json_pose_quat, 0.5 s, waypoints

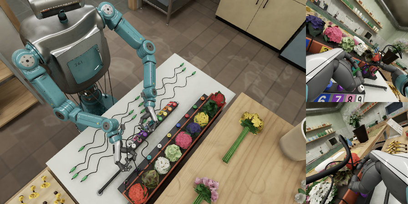R 712 -203 991, 90 27 -35, 28 -96 0, 12, tips 18 28 106, 17 66 108, 6 44 74. L 621 -44 971, 9 -97 -22, -99 -10 3, 1, tips 19 -35 106, 19 -57 107, 7 -45 63. Base. Camera 875 -326 1945, -30 40 -87, 74 67 5
{"right": {"position": [0.712, -0.203, 0.991], "rotation": [0.082, -0.813, -0.118, -0.565], "gripper": 0.012, "thumb": [0.018, 0.028, 0.106], "index": [0.017, 0.066, 0.108], "middle": [0.006, 0.044, 0.074]}, "left": {"position": [0.621, -0.044, 0.971], "rotation": [0.427, 0.585, -0.518, 0.456], "gripper": 0.001, "thumb": [0.019, -0.035, 0.106], "index": [0.019, -0.057, 0.107], "middle": [0.007, -0.045, 0.063]}, "base": [0.000, 0.000, 0.000]}

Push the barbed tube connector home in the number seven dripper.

{"right": {"position": [0.661, -0.213, 1.013], "rotation": [0.113, -0.820, -0.283, -0.484], "thumb": [0.017, 0.028, 0.106]}, "left": {"position": [0.625, -0.046, 0.932], "rotation": [0.427, 0.587, -0.517, 0.454], "gripper": 0.000, "thumb": [0.019, -0.049, 0.098], "index": [0.022, -0.042, 0.097]}}
